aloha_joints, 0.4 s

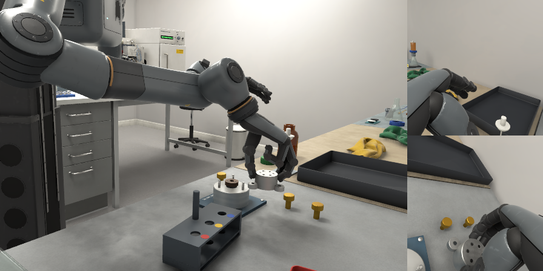R joints 0 52 -33 114 13 -56 52, 508 -268 108, 0 0 -100, 100 -2 0, 40, tips 17 19 124, 26 75 125, 6 76 125, -14 42 57. L joints -12 34 -24 117 -1 -21 75, 542 152 215, 43 -64 -64, -90 -29 -32, 96, tips 17 13 122, 29 -106 123, 6 -107 125, -18 -107 121. Torso joints 772. Base. Camera 342 -971 337, 4 98 -21, 100 -3 4
[-0.201, 0.589, -0.426, 2.046, -0.024, -0.374, 1.315, 1.00, 0.017, 0.013, 0.122, 0.029, -0.106, 0.123, 0.006, -0.107, 0.125, -0.018, -0.107, 0.121, 0.002, 0.910, -0.584, 1.992, 0.233, -0.972, 0.904, 0.41, 0.017, 0.019, 0.124, 0.026, 0.075, 0.125, 0.006, 0.076, 0.125, -0.014, 0.042, 0.057, 0.772, 0.000, 0.000, 0.000]

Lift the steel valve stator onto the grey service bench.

[-0.204, 0.591, -0.425, 2.049, -0.024, -0.372, 1.315, 1.00, 0.017, 0.013, 0.122, 0.029, -0.106, 0.124, 0.006, -0.107, 0.125, -0.018, -0.107, 0.121, 0.110, 0.913, -0.598, 1.744, 0.352, -0.809, 0.806, 0.26, 0.018, 0.040, 0.119, 0.025, 0.065, 0.123, 0.006, 0.065, 0.122, -0.013, 0.042, 0.057, 0.772, 0.000, 0.000, 0.000]
